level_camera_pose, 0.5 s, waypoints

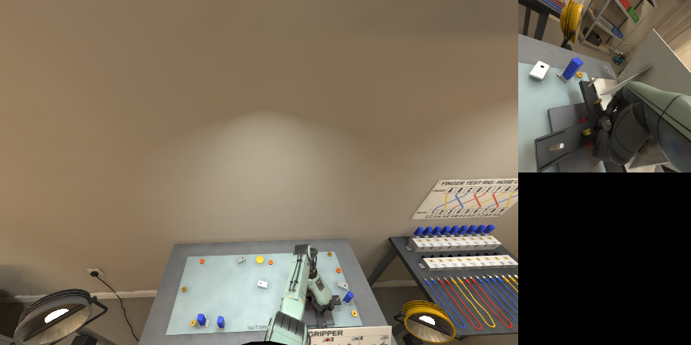R 260 983 334, -11 99 -9, 66 0 -75, 17, tips 21 30 129, 25 80 130, 8 53 91, -13 49 82. Base. Camera 1068, 0 60 80, 100 0 0
R565746333489599491566500425017t500500500i500500500m500500500r500500500 B500500500

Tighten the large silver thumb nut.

R565746333489599491566500425006t486508500i513491500r500500499
